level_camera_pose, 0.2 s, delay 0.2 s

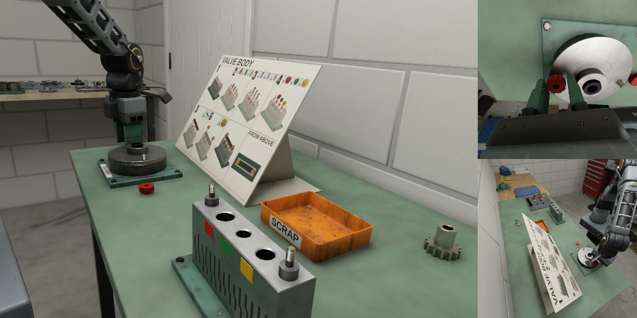R -259 229 786, 1 100 1, 70 0 -71, 33. Camera 297, 1 33 95, 100 -4 0
R435557447501600501570500429033

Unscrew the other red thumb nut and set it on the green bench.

R435557448501600500520499402033
